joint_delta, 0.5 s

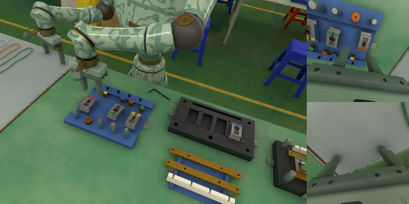R joints 5 -1 14 102 130 131 118, 359 -311 13, 0 0 -100, 0 -100 0, 110. L joints 73 20 -94 85 99 -93 112, 453 68 104, 0 0 -100, 28 -96 0, 46. Torso joints 431. Base. Camera 794 529 644, -59 -35 -73, -60 80 11

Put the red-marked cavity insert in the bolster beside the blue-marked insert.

R500500500500500500500500 L464445500408458538462500 B500500500
